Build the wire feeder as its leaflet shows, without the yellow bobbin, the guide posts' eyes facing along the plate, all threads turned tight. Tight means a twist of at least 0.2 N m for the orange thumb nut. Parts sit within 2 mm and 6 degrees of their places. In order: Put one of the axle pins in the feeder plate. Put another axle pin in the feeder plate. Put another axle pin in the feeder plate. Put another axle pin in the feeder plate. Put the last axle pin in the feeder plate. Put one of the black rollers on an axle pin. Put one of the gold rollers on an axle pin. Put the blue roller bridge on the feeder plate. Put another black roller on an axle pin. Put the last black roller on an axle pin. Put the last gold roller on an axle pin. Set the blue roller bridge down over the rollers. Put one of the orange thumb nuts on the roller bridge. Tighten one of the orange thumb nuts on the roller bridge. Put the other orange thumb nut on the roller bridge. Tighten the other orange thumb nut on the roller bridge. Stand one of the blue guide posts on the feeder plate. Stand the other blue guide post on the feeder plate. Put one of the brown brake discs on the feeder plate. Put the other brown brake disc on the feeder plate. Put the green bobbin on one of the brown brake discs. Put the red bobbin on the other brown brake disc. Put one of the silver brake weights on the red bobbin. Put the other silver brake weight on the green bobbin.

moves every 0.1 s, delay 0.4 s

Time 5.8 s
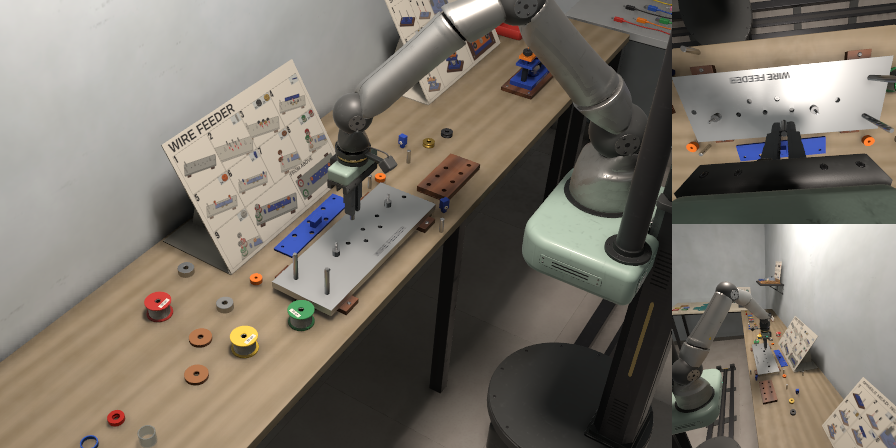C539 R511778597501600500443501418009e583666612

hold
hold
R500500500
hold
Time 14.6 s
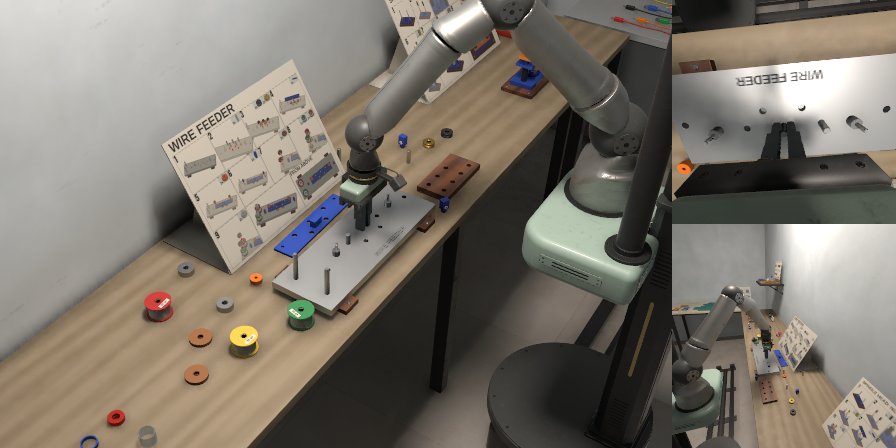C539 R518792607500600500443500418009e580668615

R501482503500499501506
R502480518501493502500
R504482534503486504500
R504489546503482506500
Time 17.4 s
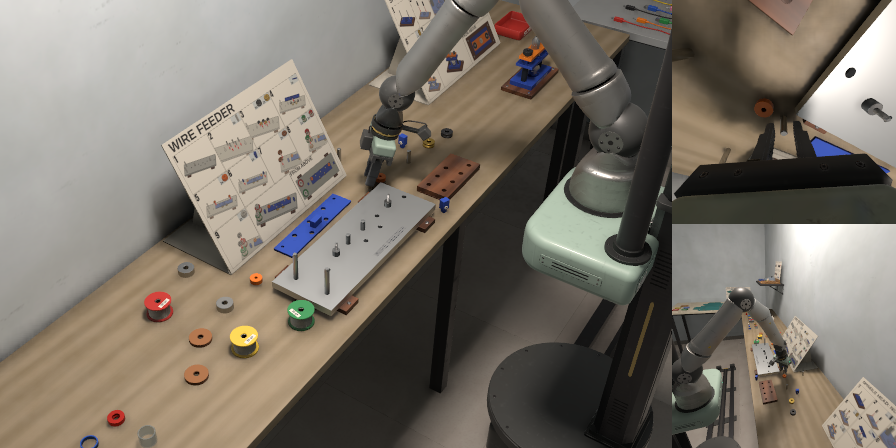C539 R523795653476597499505500400026e591666648

hold
R500491499
R500482496
R502477482
R503477467
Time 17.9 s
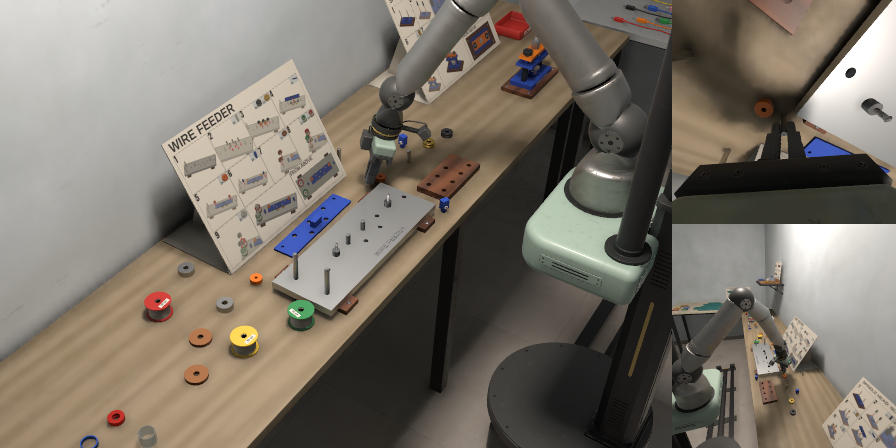C539 R523795653476597499505500400009e591666648

R504485455
R505495450
R505501450
R504501453
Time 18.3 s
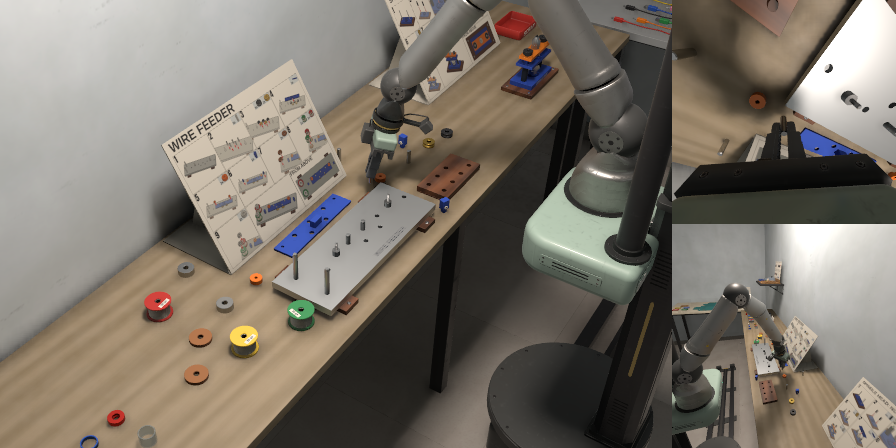C539 R523786646476597499505500400009e596660641

R503504466
R502506479
R501504490
hold
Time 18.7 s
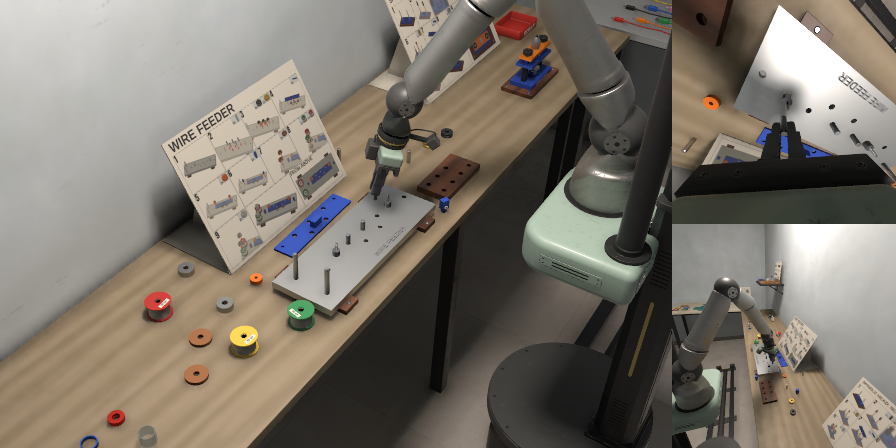C539 R525785624476597499505500400009e595658628

hold
hold
R500501500
R500503500
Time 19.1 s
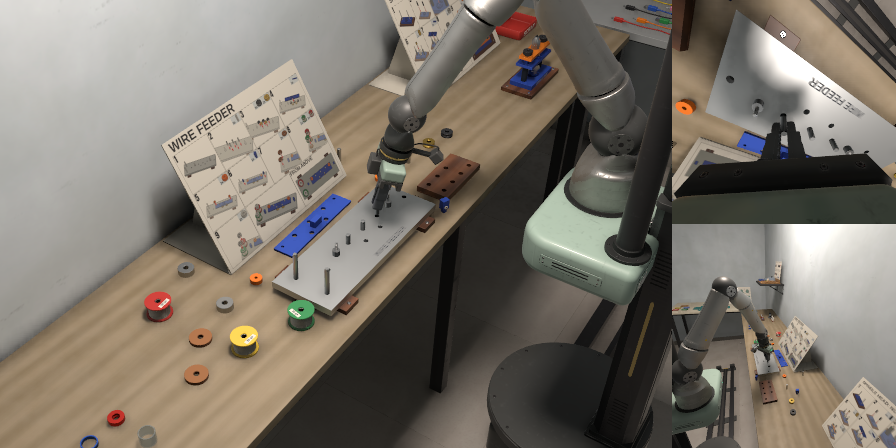C539 R525787619476597499505500400009e594658625

R499504500
R499505500
R500505500
R500505500
R500505500
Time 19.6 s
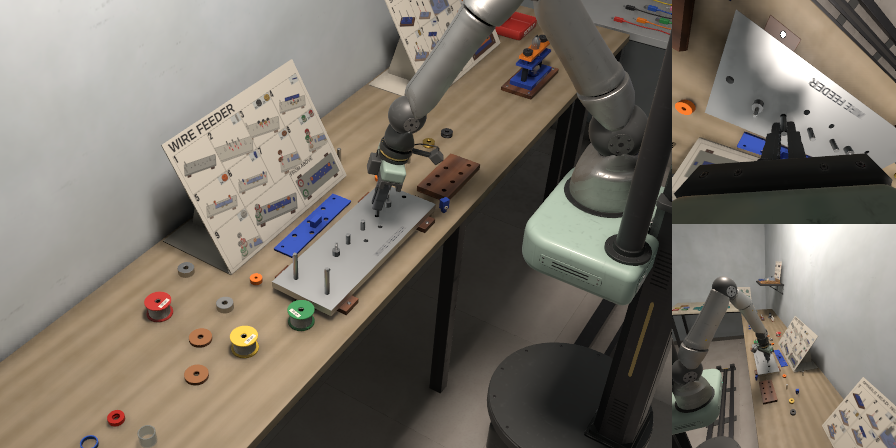C539 R525788619476597499505500400009e593658625

R500505500
R500504500
R500503500
hold
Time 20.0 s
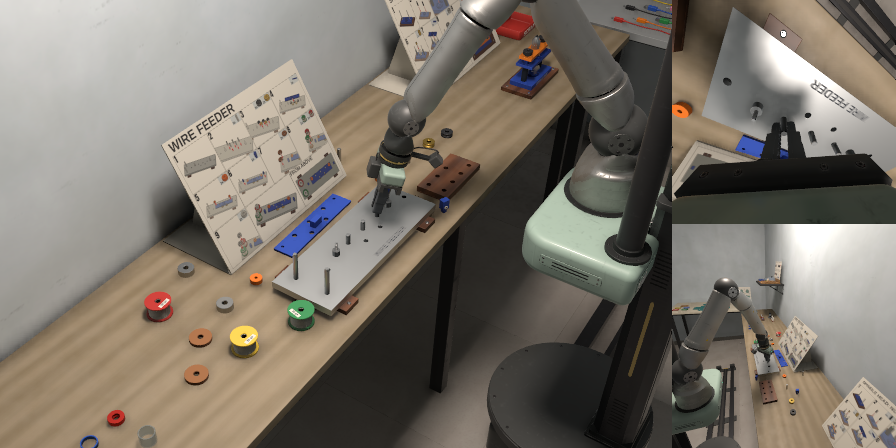C539 R525790619476597499505500400009e592660624

hold
R500500500500500500511
hold
hold
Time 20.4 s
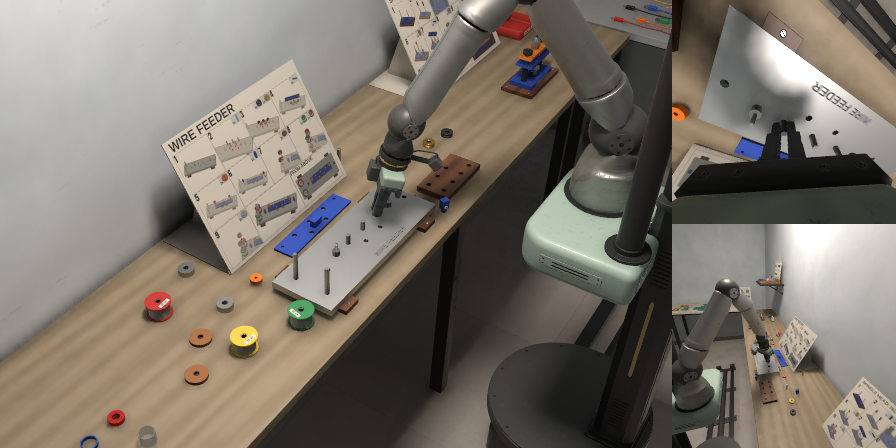C539 R525791619476597499505500400009e591660624

hold
R500496501
R500489501
R503481508500500499506
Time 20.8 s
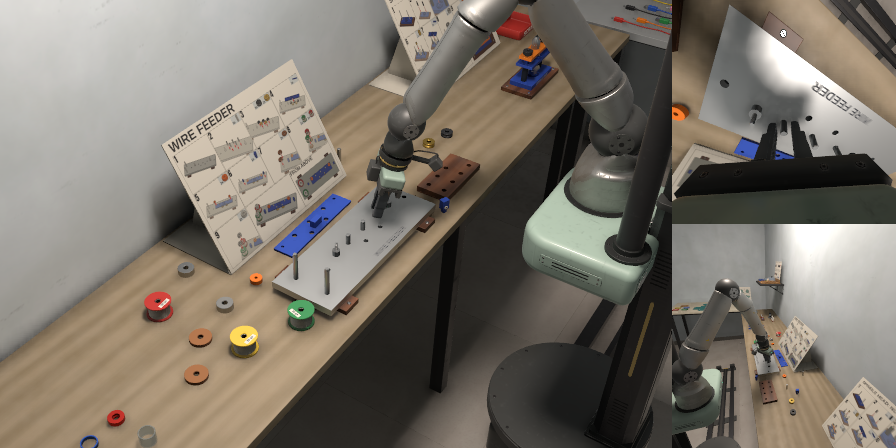C539 R525791619476597499505500400020e591660624

R508475521500501498500
R512479535500502496500
R515489543500503495500
R516497546500503494500
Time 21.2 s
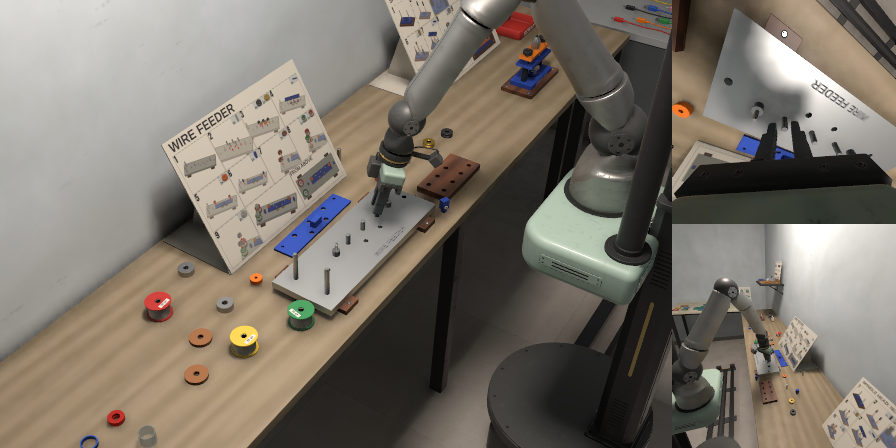C539 R526787620477597499505500400026e595658626

R518500548500503494500
R517501548500503494500
R517501548500503494500
R517501548500503494500
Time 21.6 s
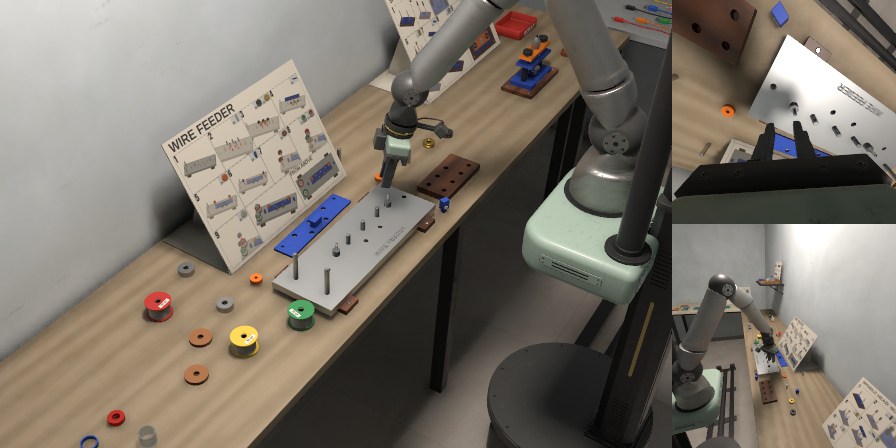C539 R532781638484599500501500400026e602655634

R517500548500503494500
R517502545500503495500
R515505540501503495500e501507519
R511508530501503496500
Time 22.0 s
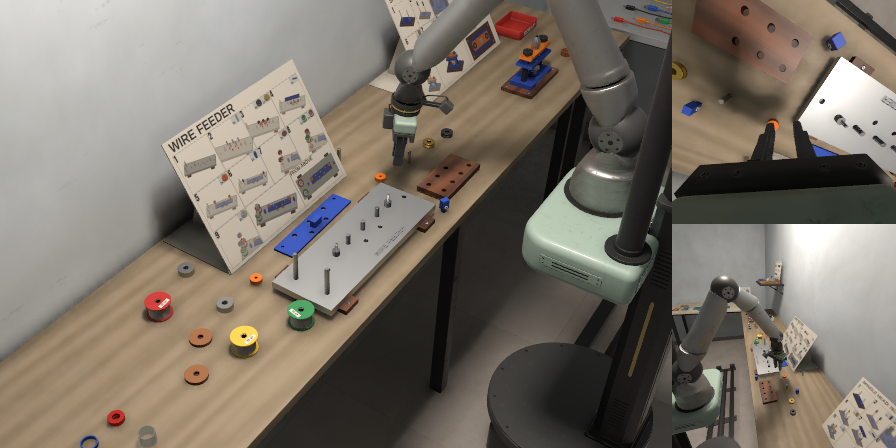C539 R540781659492600500496499400026e604656643

R505512517500501498500
R502511507
R501506503
hold
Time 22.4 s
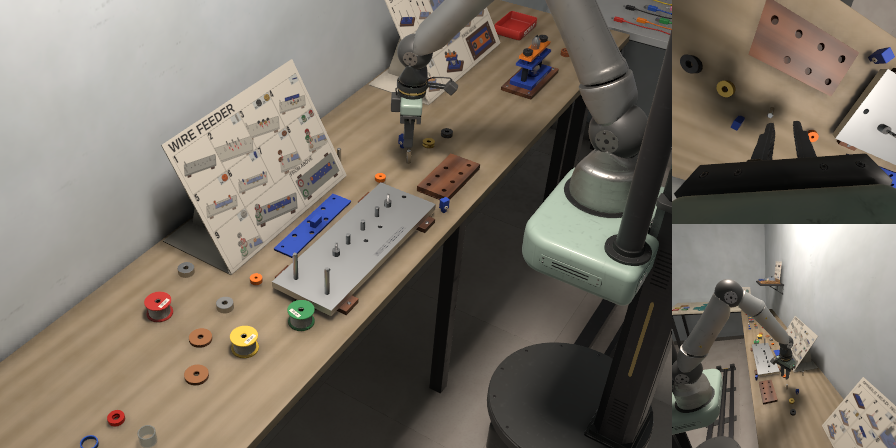C539 R547783676499600500492500400026e604659651

hold
hold
R500507502
R500515504
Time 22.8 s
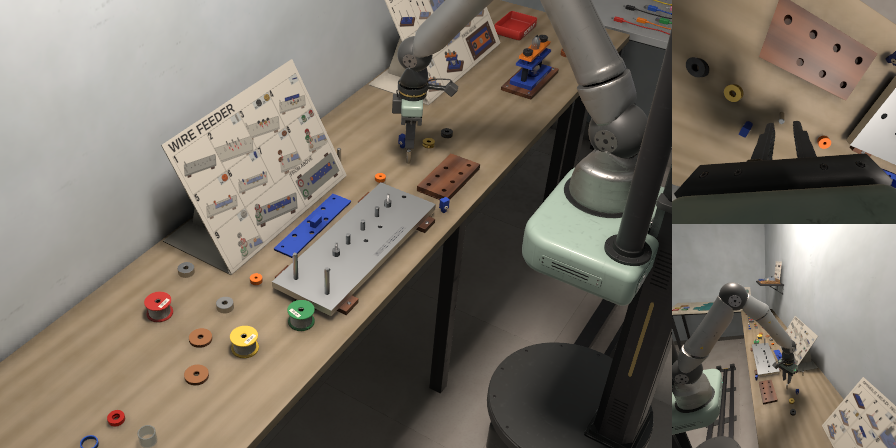C539 R547786678500600500492500400026e603661653

R500520503
R500521501
R500515500
R500507500
hold
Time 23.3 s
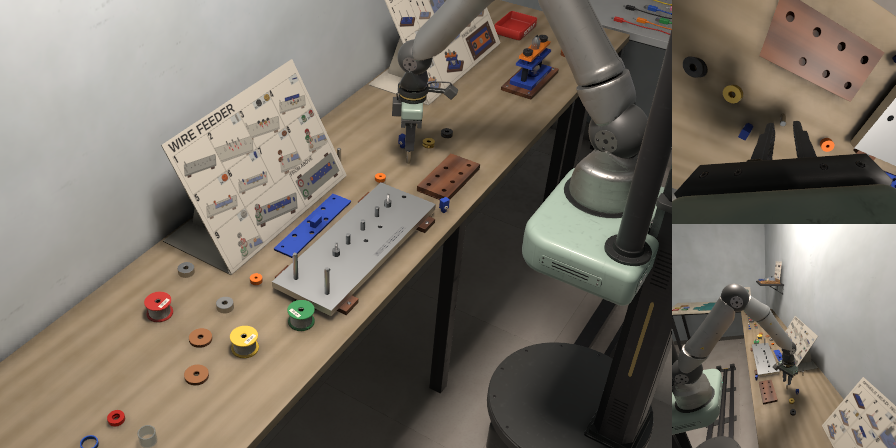C539 R547790679500600500492500400026e600663655

hold
R500500500500500500474
hold
hold
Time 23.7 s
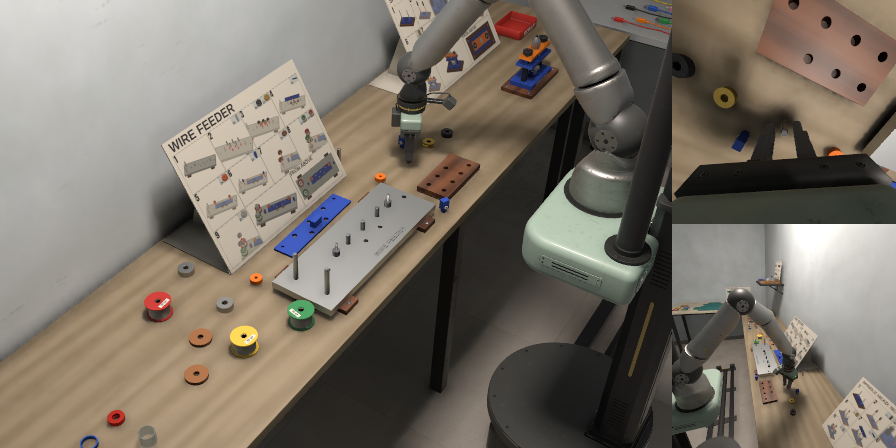C539 R547796679500600500492500400026e598665657

hold
hold
hold
R500491500
